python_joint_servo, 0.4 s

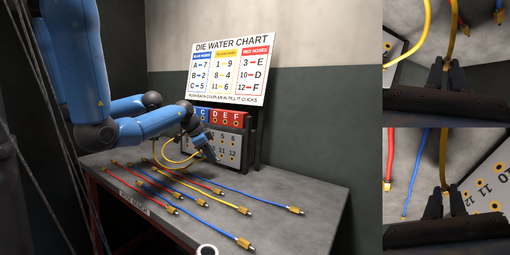R joints -13 -2 102 -18 -73 55, 527 -178 89, 50 -18 -85, 60 77 20, 18. L joints -43 2 103 -40 -110 87, 415 87 131, 30 54 -79, -84 54 5, 18. Torso joints 819. Base. Camera -17 -731 384, 60 76 -22, 79 -62 1
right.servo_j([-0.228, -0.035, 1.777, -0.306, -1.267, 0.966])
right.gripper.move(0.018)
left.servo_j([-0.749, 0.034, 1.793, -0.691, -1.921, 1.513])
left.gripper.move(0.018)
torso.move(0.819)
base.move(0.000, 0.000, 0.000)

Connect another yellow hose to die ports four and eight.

right.servo_j([-0.136, -0.067, 1.837, -0.037, -1.147, 0.636])
right.gripper.move(0.000)
left.servo_j([-0.821, 0.081, 1.789, -0.705, -1.858, 1.284])
left.gripper.move(0.000)
